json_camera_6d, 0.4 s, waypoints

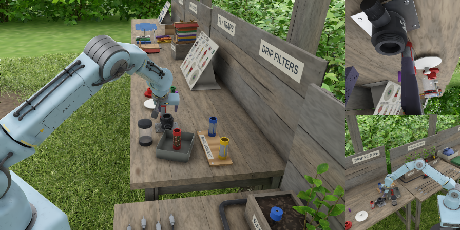R -50 -24 1166, 0 58 81, -100 0 0, 58. Camera 669, 1 -87 -49
{"arm": {"position": [-0.050, -0.024, 1.166], "rotation": [0.002, 0.814, -0.580, -1.000, 0.000, -0.004], "gripper": 0.058}}

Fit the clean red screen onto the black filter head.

{"arm": {"position": [-0.083, -0.072, 1.258], "rotation": [-0.187, 0.805, -0.563, -0.978, -0.101, 0.180], "gripper": 0.061}}
